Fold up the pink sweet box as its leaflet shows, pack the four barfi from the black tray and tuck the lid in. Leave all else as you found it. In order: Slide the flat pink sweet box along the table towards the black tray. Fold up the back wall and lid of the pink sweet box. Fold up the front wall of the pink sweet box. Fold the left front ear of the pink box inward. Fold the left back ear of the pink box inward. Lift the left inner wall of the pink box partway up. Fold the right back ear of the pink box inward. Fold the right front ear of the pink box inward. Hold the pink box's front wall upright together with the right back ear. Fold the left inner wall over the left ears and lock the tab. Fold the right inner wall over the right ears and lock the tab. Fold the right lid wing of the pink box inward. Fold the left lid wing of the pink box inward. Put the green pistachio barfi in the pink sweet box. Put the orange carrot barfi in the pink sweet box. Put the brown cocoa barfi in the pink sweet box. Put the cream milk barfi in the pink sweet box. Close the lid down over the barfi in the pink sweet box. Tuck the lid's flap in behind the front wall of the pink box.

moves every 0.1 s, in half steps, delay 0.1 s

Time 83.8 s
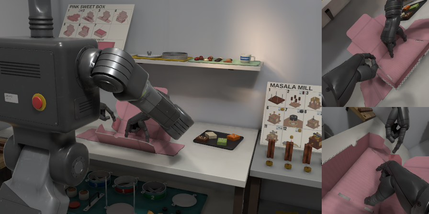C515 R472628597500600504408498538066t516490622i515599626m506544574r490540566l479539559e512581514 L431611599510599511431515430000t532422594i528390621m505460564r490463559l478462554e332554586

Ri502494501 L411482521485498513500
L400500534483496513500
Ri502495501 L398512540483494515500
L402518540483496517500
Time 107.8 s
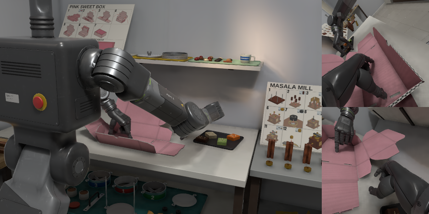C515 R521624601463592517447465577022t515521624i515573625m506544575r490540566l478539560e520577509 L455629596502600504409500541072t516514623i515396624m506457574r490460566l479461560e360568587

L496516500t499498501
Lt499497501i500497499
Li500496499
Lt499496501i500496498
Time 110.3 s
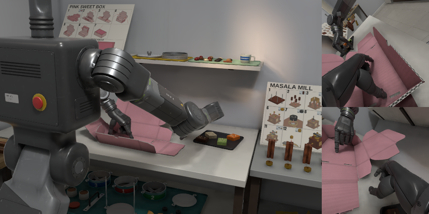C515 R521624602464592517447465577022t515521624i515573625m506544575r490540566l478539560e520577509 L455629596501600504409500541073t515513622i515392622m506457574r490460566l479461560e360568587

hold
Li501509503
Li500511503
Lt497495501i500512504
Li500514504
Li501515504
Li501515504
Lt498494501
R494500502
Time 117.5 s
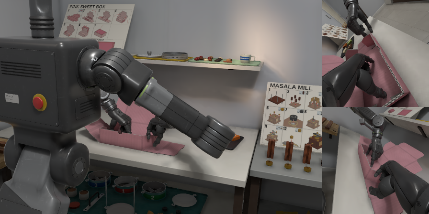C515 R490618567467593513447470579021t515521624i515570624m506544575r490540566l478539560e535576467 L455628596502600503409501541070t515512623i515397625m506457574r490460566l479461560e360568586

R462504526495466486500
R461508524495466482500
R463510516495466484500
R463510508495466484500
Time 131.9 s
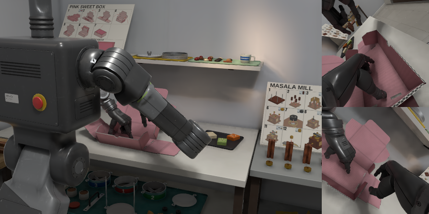C515 R486600573505599514532486594022t515521624i515573625m506544575r490540566l478539560e523587488 L455628596502600504409501541069t516512622i515398625m506457574r490460566l479461560e360568587

Li501510502
Li501509502
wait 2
Li501510502
hold
Li501511503
Li501511503
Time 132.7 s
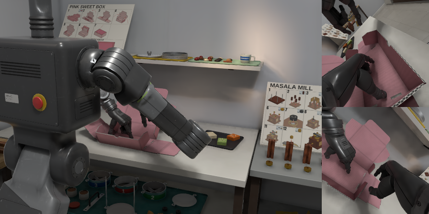C515 R486600573505599514532486594022t515521624i515573625m506544575r490540566l478539560e523587488 L455628596502600503409501541069t516511622i515398624m506457574r490460566l479461560e360568587

hold
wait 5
Rt500495501i499507500m500501503 Li500510502
Rt499477501i500522498m499508519r499501512l501499504
Rt500457493i501541491m497541539r497520539l500504526
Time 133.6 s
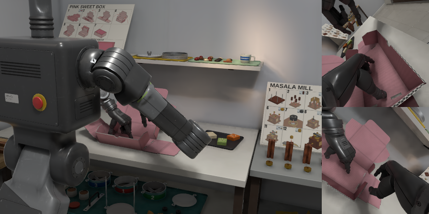C515 R486600573505599514532486594024t515520624i515575625m506544575r490540566l478539560e523587488 L455628596502600503409501541069t516511622i516398625m506457574r490460566l479461560e360568587

Rt500454484i506543485m496573532r496561546l495536544
Rt499467484m496573512r497583524l489576526
Rt499483487i504517489m502543496r500564501l492576499 Li501511503
Rt501493493m502519493r502529492
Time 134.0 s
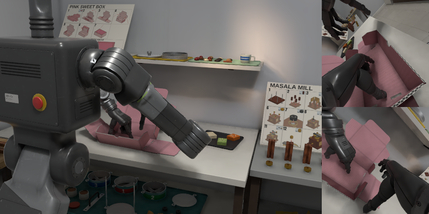C515 R486600573505599513532486594096t514470613i520622613m502611616r486596616l472575606e523587488 L455628596502600503409501541069t516511622i515398625m506457574r490460566l479461560e360568587

Rm502508496r501513493l501514488 Li501511502
Rl500507492
hold
hold
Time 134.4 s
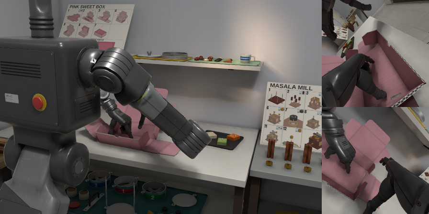C515 R486600573505599514532486594096t515464606i521629607m503630608r487629605l470622587e523587488 L455628596502600503409501541069t516512622i515398625m506457574r490460566l479461560e360568587

hold
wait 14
Li500511503
hold
hold
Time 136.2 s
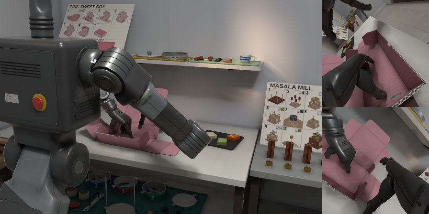C515 R486600573505599514532486594096t515464606i521629607m503630608r487631604l469625584e523587488 L455628596502600503409501541069t516511622i515398625m506457574r490460566l479461560e360568587

hold
R488506499508512496500
R476512499517524491500
R470520498521528491500
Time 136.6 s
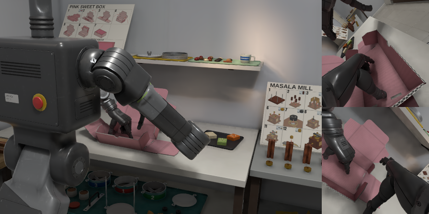C515 R484601573507598517536482591096t515464606i521629607m504630608r487631604l469625584e522587488 L455628596502600503409501541069t516512622i515398625m506457574r490460566l479461560e360568587

R478524501518524493500e468528498
R486532501512516495500
R492536502506510494500
R496546504504504498500 Li501510502
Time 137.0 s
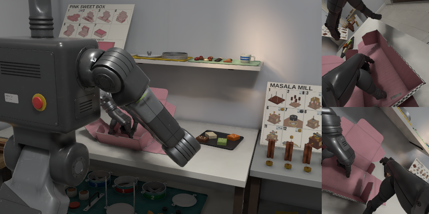C515 R481606574515595526548470582096t515464606i521629607m504630608r487631604l469625584e515594488 L455628596502600503409501541069t516511622i515398625m506457574r490460566l479461560e360568587

R500554506
R505540512498500500500
R509516521496500502500
R514500531 Li501511503
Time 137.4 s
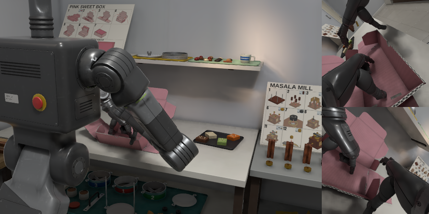C515 R481615575516595526549470582096t515464606i521629607m504630608r487631604l469625584e513596485 L455628596502600504409501541069t516511622i515398625m506457574r490460566l479461560e360568587

R516496537496500504500e507488526
R514496533494500504500
R513500527490500505500
R509510517483500509500
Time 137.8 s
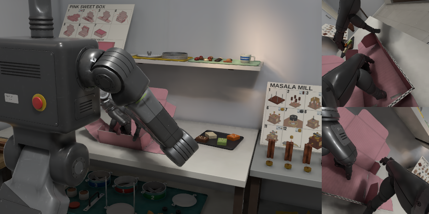C515 R484614581513597522550474583096t515463606i521629607m504630608r487631604l469625584e514594490 L455628596502600504409501541069t516511622i515398625m506457574r490460566l479461560e360568587

R505520510475500515500 Li501510502
R504522506471500516500
R502520504473500515500
R502514502483500509500t500501501
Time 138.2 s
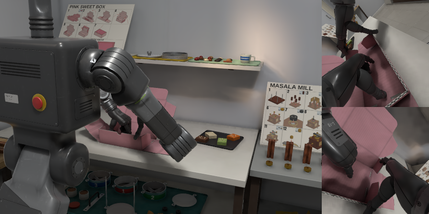C515 R484618582503600505551495586096t515463606i521629607m503631608r487631604l469625584e513593495 L455628596502600504409501541069t516511622i515398625m506457574r490460566l479461560e360568587

R502508500
R500504500498500496500 Li501511503
R500504498497500490500m501500500
R500504500493500484500
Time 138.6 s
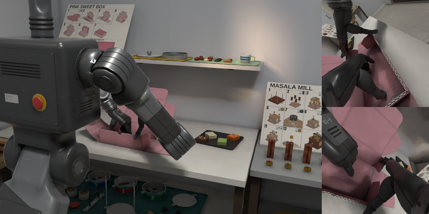C515 R484619582501600499551501586096t515464606i521629607m503631608r487631604l469625584e512592497 L455628596502600504409501541069t516511622i515398625m506457574r490460566l479461560e360568587

R502504500489500477500
R502504500486500471500
R502504498484500469500 L492514500i501510502
R502504500489500479500m501499501 L492494500i501509502
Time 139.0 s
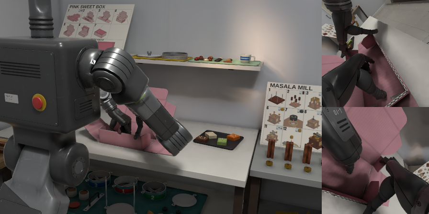C515 R485619582516598490551500586096t515464606i522630607m503631608r487631604l469625584e510591503 L455628596502600504409501541069t516511622i515398625m506457574r490460566l479461560e360568587

L492474500
R504504498500500496500m502499501 L496472500t500500501
Ri497500501 L500482498t498502501i500495499
Lt497503500i499489497
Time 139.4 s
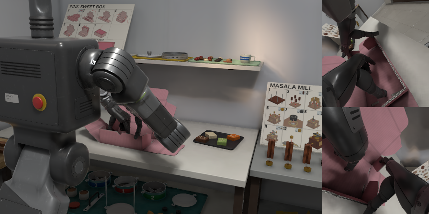C515 R485619582522597486551500586096t514464606i523630607m503631608r487631604l469625584e509590506 L454625596501600503409499541063t518510623i516407627m506457574r490460566l479461560e359567587

Rt501501501m503499500 Li499489497
Rt502501501i496500500
hold
Ri496500499
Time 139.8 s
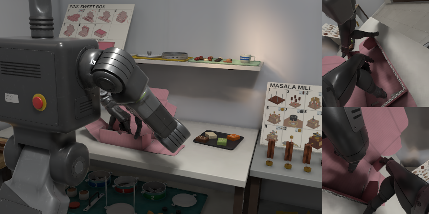C515 R485619582523596486551500586096t515464606i522630608m503630608r487631604l469625584e509590506 L454625596501600503409499541071t515512623i515394624m506457574r490460566l479461560e359567587

Ri496500499 L500498500
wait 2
Ri495500500m503499501
hold
Rm504500501
Ri495500499
Rm504499500
Ri494500499
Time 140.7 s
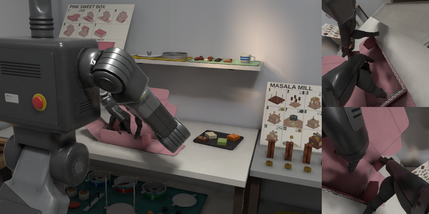C515 R485619582522596486551500586096t515464606i522630607m504631608r487631604l469625584e509590506 L454625597501600503409499541072t515512623i515394624m506457574r490460566l479461560e359567587

hold
hold
hold
hold
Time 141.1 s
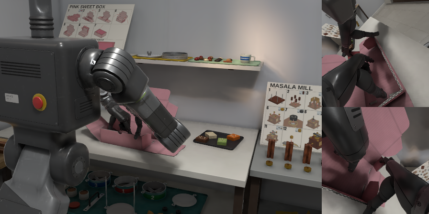C515 R485619582522596486551501586096t515464606i521630607m504630608r487631604l469625584e509590506 L454625597501600503409499541072t515512623i515394624m506457574r490460566l479461560e359567587

hold
hold
hold
Rm504500501
Ri494500500
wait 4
Rm505498500
Ri494499499
hold
hold
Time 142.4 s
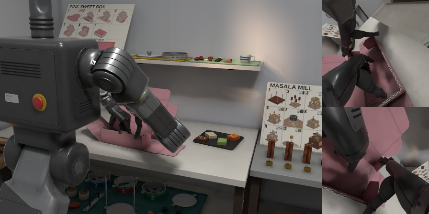C515 R485619582522597486551500586096t515464606i521630607m504630608r487631604l469625584e509590506 L454625597501600503409499541072t515512623i515394624m506457574r490460566l479461560e359567587

hold
Rt501501501
Rm504500501
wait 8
Ri493500500
Rm504499500
hold
hold
hold
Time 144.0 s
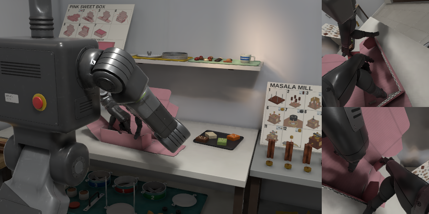C515 R485619582522596486551500586096t515464606i521630607m504630608r487631604l469625584e509590506 L454625597501600503409499541072t515512623i515394624m506457574r490460566l479461560e359567587

hold
hold
hold
Ri494499500
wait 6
Ri495499500
hold
Rt500501501
Rm504500501
hold
hold
hold
Ri495499499
Rm504499500
Rt501501500
hold
Rm504499501
Ri495500501
Rt501502502
hold
hold
Rt501502502m503498500
